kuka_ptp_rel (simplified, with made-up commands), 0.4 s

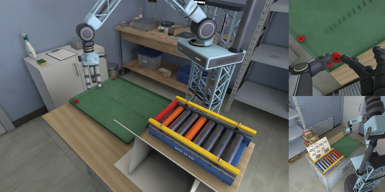R joints 15 46 19 88 -15 48 -73, 816 -15 184, 2 5 -100, 15 99 5, 21, tips 0 -24 175, 30 99 175, 0 20 177, -30 96 176. Torso joints 626. Base. Camera 860 930 715, -30 -74 -60, -93 38 0

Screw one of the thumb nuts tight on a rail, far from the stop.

PTP_REL {A1 -3.56, A2 -2.67, A3 5.58, A4 7.72, A5 -5.04, A6 -2.13, A7 -10.24}
GRIP(6.1)
SET_index({index_x 0.0, index_y -2.8, index_z 1.1})
